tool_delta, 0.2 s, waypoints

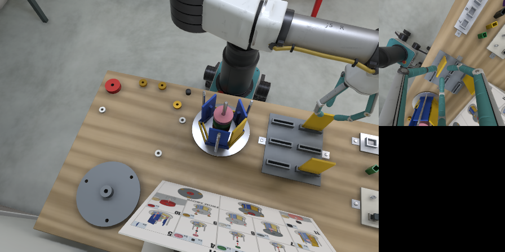R 350 602 309, 0 100 0, -25 0 -97, 31, tips 0 -22 199, 19 11 199, -19 11 199. Camera 738, -3 91 41, 100 3 0

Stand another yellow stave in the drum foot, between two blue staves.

R499500523500500500501t500500500i500499500m500500500
